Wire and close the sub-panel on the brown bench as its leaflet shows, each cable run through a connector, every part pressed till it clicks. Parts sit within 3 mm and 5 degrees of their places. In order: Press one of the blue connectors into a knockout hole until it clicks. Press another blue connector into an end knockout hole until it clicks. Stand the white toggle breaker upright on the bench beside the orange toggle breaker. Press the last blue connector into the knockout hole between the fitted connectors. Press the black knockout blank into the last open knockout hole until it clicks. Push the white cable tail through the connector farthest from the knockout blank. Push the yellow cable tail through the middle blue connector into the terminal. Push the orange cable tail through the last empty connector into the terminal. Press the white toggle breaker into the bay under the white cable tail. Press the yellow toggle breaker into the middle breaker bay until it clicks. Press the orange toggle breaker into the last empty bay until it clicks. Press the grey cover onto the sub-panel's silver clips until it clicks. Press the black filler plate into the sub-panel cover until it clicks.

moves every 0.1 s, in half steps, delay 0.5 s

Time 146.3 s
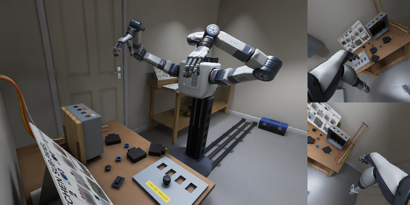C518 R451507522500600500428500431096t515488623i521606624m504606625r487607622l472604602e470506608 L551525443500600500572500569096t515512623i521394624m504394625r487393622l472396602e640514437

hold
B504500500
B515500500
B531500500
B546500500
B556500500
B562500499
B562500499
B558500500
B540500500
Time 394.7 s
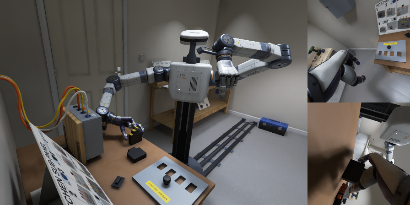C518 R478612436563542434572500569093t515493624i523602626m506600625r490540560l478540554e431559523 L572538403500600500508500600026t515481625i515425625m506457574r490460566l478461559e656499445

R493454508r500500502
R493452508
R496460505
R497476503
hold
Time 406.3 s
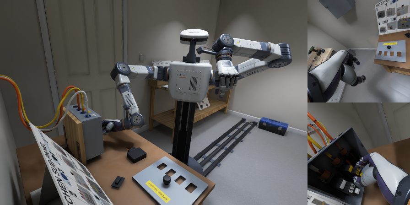C518 R432600416434534433429499570024t514525624i523564626m506564626r490543556l478542551e452531479 L572538403500600500508500600026t515481625i515425625m506457574r490460566l478461559e656498445

R510494514i500499500r500499505l501500504
hold
Rr500500502
Rr500500501l500500501
R507502498504494499500t500487500i500513500m500513500
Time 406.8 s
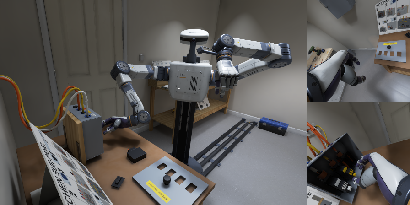C518 R441598424434534433429499570034t515522624i524571625m506571625r490540562l479539556e452530480 L572538403500600500508500600026t515481625i515425625m506457574r490460566l478461559e656498445

R517502495511484500500t500476500i500525500m500524500
R527504489517470500500t501471500i500527500m500529500
R537506486523460500500i500517500
R542508483528454499500t500491499
R545506482530450498500i500503500e490474518
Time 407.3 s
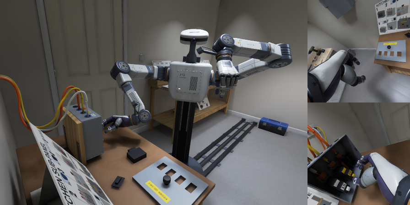C518 R441598424434534433428499569039t515520624i524573625m506574625r490540566l479539560e452530480 L572538403500600500508500600026t515481625i515425625m506457574r490460566l478461559e656498445

R545506480532450499500e474488531
R543506479532450499500e464502540
R543506479530450498500e463506544
R543506479529450497500e462508546
R546508478530450498500e465512545
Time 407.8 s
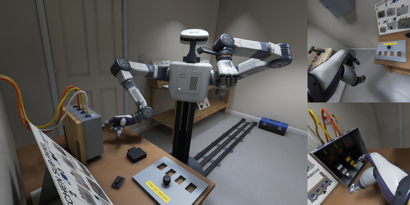C518 R450600421456548424411489544095t515491624i524601626m506603625r490540566l479539560e452525481 L572538403500600500508500600026t515481625i515425625m506457574r490460566l478461559e656498445

R545508476530450498500e471512539
R545506476530450498500e474512537
R545506476530450498500e478514532
R543508475530450498500e486516521
R545508474530450498500e492514510
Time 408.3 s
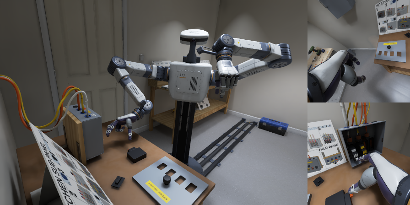C518 R464603415493571430401484493096t515491624i524602625m506603625r490540566l479539560e443525492 L572538403500600500508500600026t515481625i515425625m506457574r490460566l478461559e656498445

R540506476526456499500e497510503
R532506482520466498500e501510496
R519502488511478498500
R508500494504490499500
R502500501
